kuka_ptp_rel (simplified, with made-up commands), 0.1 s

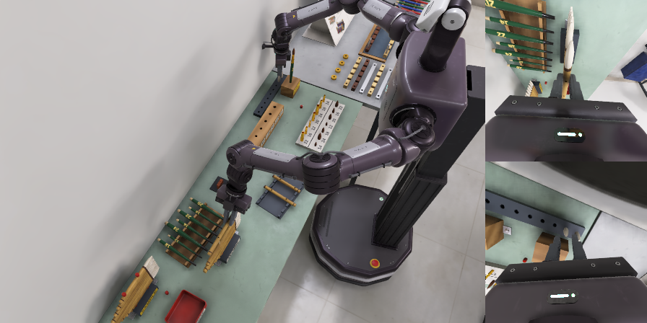R joints 89 41 -125 59 -58 17 100, 570 -393 866, 0 0 -100, 23 -97 0, 22. L joints 102 43 -129 75 -71 -9 20, 565 444 952, 10 43 -90, -98 22 0, 12. Torso joints 800. Base. Camera 331 986 2220, 17 -52 -84, -96 -27 -3

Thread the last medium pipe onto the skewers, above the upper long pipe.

R: PTP_REL {A1 -1.47, A2 -0.84, A3 -0.04, A4 -1.37, A5 1.08, A6 0.16, A7 0.06}
L: PTP_REL {A1 -2.15, A2 0.28, A3 2.00, A4 -0.95, A5 0.01, A6 -1.33, A7 -0.72}
L: GRIP(0.3)
SET_torso({t1 -2.4})
